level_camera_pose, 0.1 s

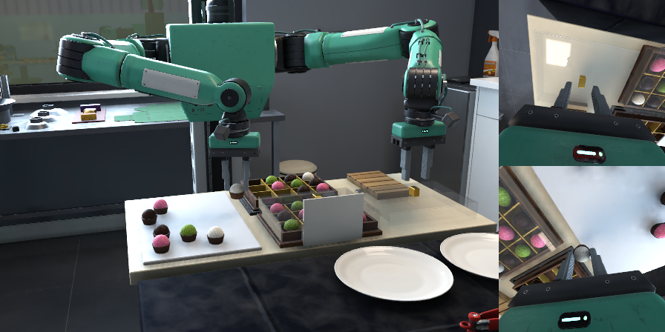R -37 367 1119, 1 100 0, -100 1 10, 32. L 377 350 1124, 0 100 0, -97 0 -25, 40. Base. Camera 1205, -1 28 96, 100 2 0
R491592530501600500400501510032 L594588531500600500403500475040 B500500500

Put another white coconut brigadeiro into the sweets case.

R501590536501600500400501510030
